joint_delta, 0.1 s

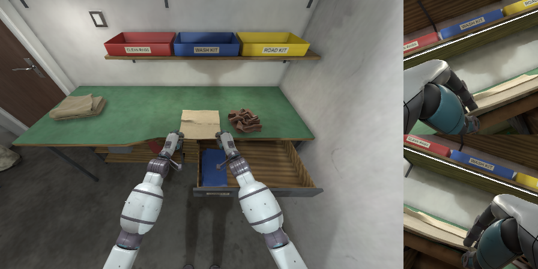R joints 18 15 -16 105 -16 -14 40, 718 -104 819, 72 28 -64, 67 0 74, 8, tips 22 42 154, 30 72 155, 6 70 155. L joints 17 11 -10 104 11 -13 10, 722 128 812, 71 -27 -65, -67 0 -74, 7, tips 22 -44 154, 30 -72 155, 6 -72 155. Torso joints 498. Base. Head 0 49. Camera 182 0 1464, 66 0 -75, 0 -100 0

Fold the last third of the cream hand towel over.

R498501500505501497500492t500506499i500494499m500494499 L498500501506500496500493t500494500i500505500m500505500 B500500500
